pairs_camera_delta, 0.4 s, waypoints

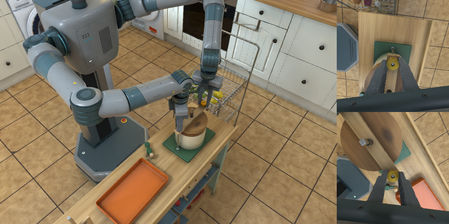R 46 61 1129, 0 67 74, 11 74 -66, 27. L 170 -44 1224, 0 67 74, 90 33 -29, 29. Base. Camera 1090, 0 -67 -75

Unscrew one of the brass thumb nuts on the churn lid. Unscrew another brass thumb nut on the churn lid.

R: position x=-1 y=+0 z=+0 rotation rx=+0.0 ry=-0.1 rz=-0.1 grip=+12 | L: position x=+0 y=+0 z=+0 rotation rx=+0.0 ry=-0.2 rz=-0.1 grip=+10 | base forward=+0 left=+0 turn_left=+0.0
